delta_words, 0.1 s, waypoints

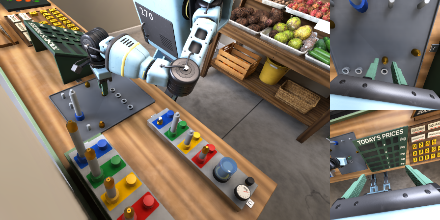R -381 201 837, 0 100 0, -69 0 72, 110. L -189 536 581, 0 100 0, -53 0 85, 35. Base. Camera 575, 9 73 67, 99 -12 0

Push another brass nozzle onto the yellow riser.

R right 0 tipaway 0 L down 18 near 1 tipaway 0 B499500500
